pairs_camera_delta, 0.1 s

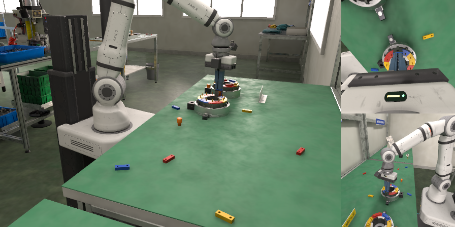R 190 -109 1143, 0 93 36, 79 22 -57, 2. Base. Camera 389, 1 -94 -35

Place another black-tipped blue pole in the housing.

position x=+0 y=+5 z=+1 grip=-2 | base forward=+0 left=+0 turn_left=+0.0
